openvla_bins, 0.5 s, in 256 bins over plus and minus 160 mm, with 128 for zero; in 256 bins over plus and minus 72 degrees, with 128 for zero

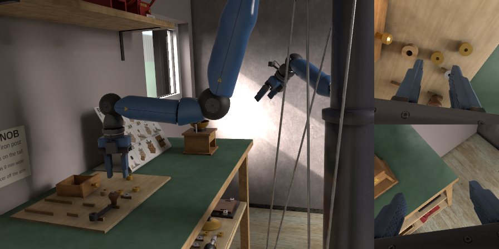R 370 -133 1596, -43 63 65, 74 -16 65, 94. L -225 159 1079, 5 98 18, 99 -3 -11, 40. Base. Camera 1219, -6 -98 -18

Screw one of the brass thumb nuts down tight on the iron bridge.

128 128 128 128 128 128 255 131 168 134 128 128 128 110 128 128 128
